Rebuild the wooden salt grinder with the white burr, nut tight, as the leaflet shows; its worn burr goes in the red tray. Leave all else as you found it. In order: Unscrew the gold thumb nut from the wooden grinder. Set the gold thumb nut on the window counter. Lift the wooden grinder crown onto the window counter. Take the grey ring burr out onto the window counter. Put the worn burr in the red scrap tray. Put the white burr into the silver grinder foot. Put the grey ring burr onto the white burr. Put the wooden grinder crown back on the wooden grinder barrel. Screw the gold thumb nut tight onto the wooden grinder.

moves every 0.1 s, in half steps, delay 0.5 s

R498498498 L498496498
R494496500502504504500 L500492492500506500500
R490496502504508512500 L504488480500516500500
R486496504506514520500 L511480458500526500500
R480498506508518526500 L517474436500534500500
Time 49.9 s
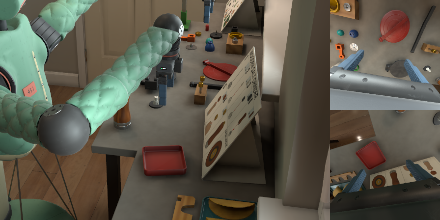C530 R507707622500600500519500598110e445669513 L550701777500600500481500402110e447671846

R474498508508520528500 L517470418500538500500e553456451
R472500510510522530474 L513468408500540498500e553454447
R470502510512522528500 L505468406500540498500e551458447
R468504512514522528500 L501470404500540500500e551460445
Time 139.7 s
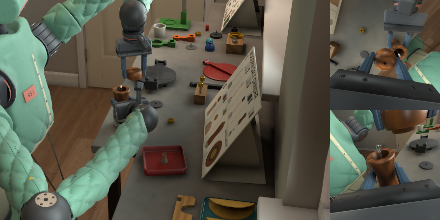C530 R468732659459520589591500541049e434720498 L478709660501600500405501470054e488641785

hold
hold
R496502502
R496508504
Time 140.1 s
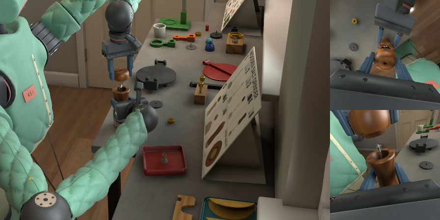C530 R468732659459520589591500541049e434720498 L470710657500600500412501452054e485632779

R498512504
R498512504
R498512502
R498510502
hold
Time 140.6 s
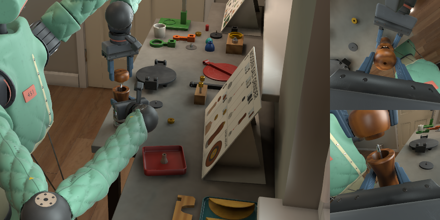C530 R468733659459520589591500541049e434721498 L470710657500600500412500452054e485632779

R498500502
hold
hold
L498506504
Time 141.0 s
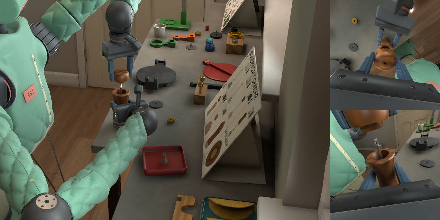C530 R468736660459520589591500541049e434722498 L470710657500600500412500452054e485632779

L498516504
L498526502
L498532502
L498542502
L498546502e520522490
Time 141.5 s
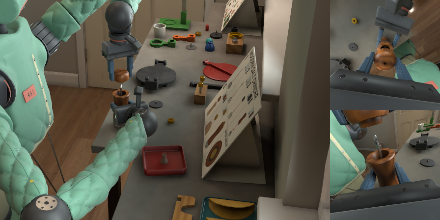C530 R468736660460520589591500541049e434723498 L470711657500600500412500452054e485633779

L498538502e516518492
L498522502e512514496
L498508502e510510500
Le508508500
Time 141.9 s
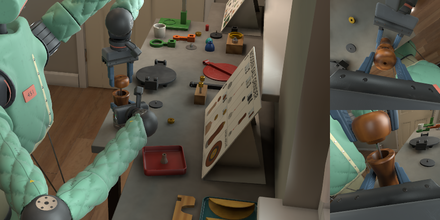C530 R468736660460520589591500541049e434723498 L469718657500600500412500452054e488636778

hold
hold
L500498502500500502522
L500494502
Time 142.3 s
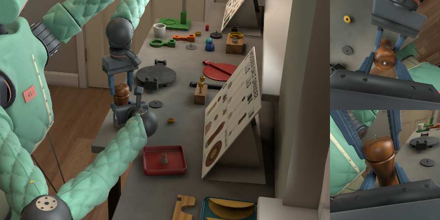C530 R468736660459520589591500541049e434723498 L469724657500600500412500452054e490637777

L498476502
L498454502498500500490
L498438502498500500490e484484512
L500434504500496500471e480480512
L514444508500486500500
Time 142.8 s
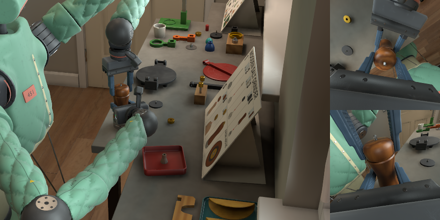C530 R468736660460520589591500541049e434723498 L469724657500600500412500452054e490637777

L532458512500476500500
L530480510500480500500
L514494506
hold
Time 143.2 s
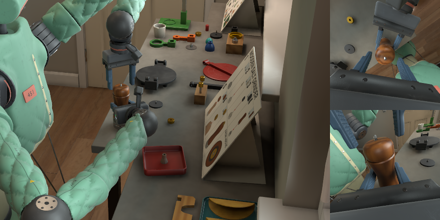C530 R468736660459520589591500541049e434723498 L470715657499600499412499452047e486634779

hold
R498498502500500500500
hold
hold
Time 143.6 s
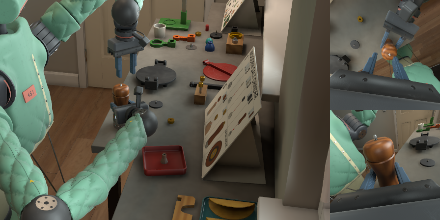C530 R468736660459520589591500541049e434723498 L474708658499600499419499442042e484633783

hold
hold
L516500506500490500500
L536504511500480500500
L560520515500470500500
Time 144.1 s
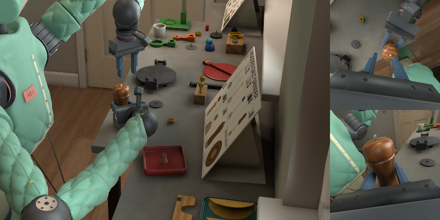C530 R468736660459520589591500541049e434723498 L475708658500600500419499441042e484633783

L578540515500464498500e514524508
L586558515500462498500e520528502
L584566513500464500500e526532496
L578574509500466500500e530534490
L574582507500466498500e534538485
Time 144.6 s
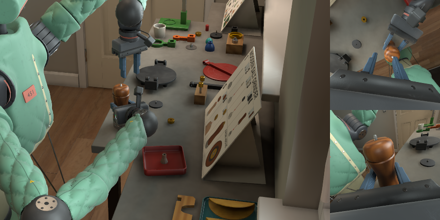C530 R468736660459520589591500541049e434723498 L480709659499600500425499434042e484635784

L564586503500468498500e536540481
L554584501500470498500e534538477
L536570501500474498500e528530478
L520548500498482498500e522524484
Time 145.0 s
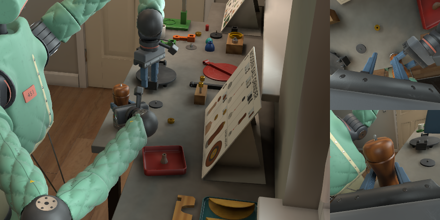C530 R468736660459520589591500541049e434723498 L495720662499600500442500418042e487638785

L506522500498492498500
hold
L498498502500500500500
hold
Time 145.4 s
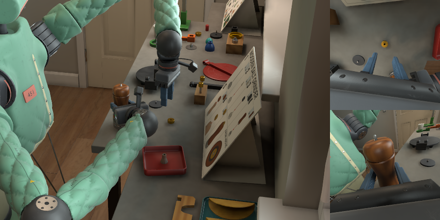C530 R468736660459519589591500541049e434723498 L510738662499600500463500407042e493645782

L498500500
L498518500
L498536500
L498546502
